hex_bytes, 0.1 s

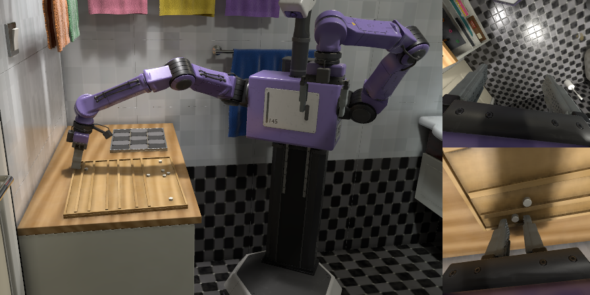R -496 570 1439, -23 97 -6, 23 -1 -97, 26. L 279 279 1148, 0 100 0, 92 0 -39, 94. Base. Camera 597, 1 33 95, 100 -3 0

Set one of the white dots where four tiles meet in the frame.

800800800800800800CEE800800800800800800000800800800
